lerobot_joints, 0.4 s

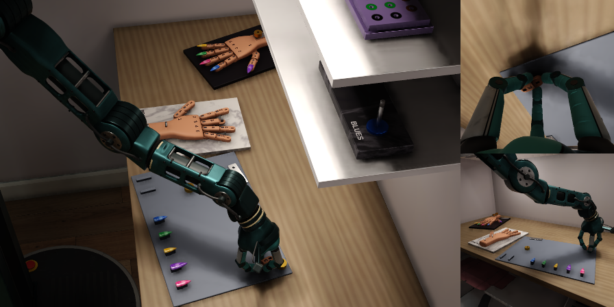R joints 32 40 38 -7 -36 -164, 569 -302 28, 7 2 -100, -74 67 -4, 19, tips 0 -18 152, 15 9 152, -16 9 152. Torso joints 731. Base. Camera 336 -1238 1389, 12 69 -72, 99 -16 0
{"j1.pos": 31.7, "j2.pos": 40.0, "j3.pos": 37.6, "j4.pos": -7.3, "j5.pos": -35.8, "j6.pos": -164.2, "grip.pos": 13, "thumb_x.pos": 0.0, "thumb_y.pos": -17.6, "thumb_z.pos": 152.3, "index_x.pos": 14.9, "index_y.pos": 8.6, "index_z.pos": 151.7, "middle_x.pos": -16.3, "middle_y.pos": 9.4, "middle_z.pos": 152.1, "t1.pos": 731.0, "forward.pos": 0.0, "left.pos": 0.0, "turn_left.pos": 0.0}

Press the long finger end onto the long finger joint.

{"j1.pos": 31.7, "j2.pos": 38.1, "j3.pos": 46.1, "j4.pos": -6.3, "j5.pos": -42.4, "j6.pos": -165.5, "grip.pos": 3, "thumb_x.pos": 0.0, "thumb_y.pos": -12.7, "thumb_z.pos": 150.2, "index_x.pos": 10.9, "index_y.pos": 6.6, "index_z.pos": 149.7, "middle_x.pos": -10.3, "middle_y.pos": 5.4, "middle_z.pos": 149.1, "t1.pos": 731.0, "forward.pos": 0.2, "left.pos": 0.0, "turn_left.pos": 0.0}
